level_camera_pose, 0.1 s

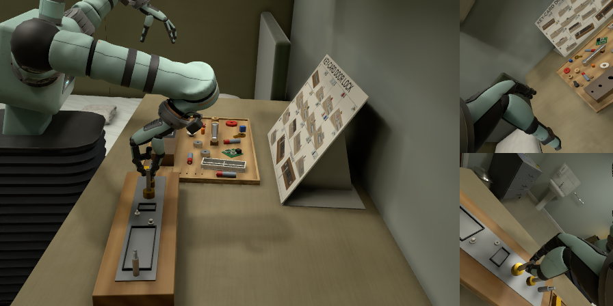R -145 402 776, 1 100 0, -100 1 -4, 0, tips 13 31 104, 14 46 105, 5 37 55. L -222 259 1434, 0 100 0, -99 0 -13, 81, tips 13 10 103, 18 -89 104, 3 -90 105. Base. Camera 1327, 2 41 91, 100 -5 0
R464600444501600500400501496000t500500500i500500500m500500500 L444565608500600500401500487081t500500500i500500500m500500500 B500500500

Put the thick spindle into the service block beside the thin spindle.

R464602444501600498400501496000t502509497i501492497
